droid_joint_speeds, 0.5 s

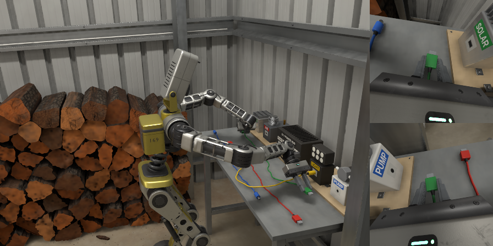R joints 80 48 -90 73 -143 99 109, 545 -489 61, 9 -78 -62, -99 -11 0, 27. L joints 97 15 -124 67 -110 97 132, 567 276 47, 13 77 -62, 99 -17 0, 27. Torso joints 370. Base. Camera -247 -1633 882, 20 91 -35, 97 -23 -5

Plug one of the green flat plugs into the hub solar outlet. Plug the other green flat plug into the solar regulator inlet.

[0.09, 0.14, 0.01, 0.64, -0.06, -0.05, -0.21, 0.85, 0.27, 0.33, -0.07, 0.65, -0.30, -0.28, -0.23, 1.00, 0.000, 0.000, 0.000, 0.000]
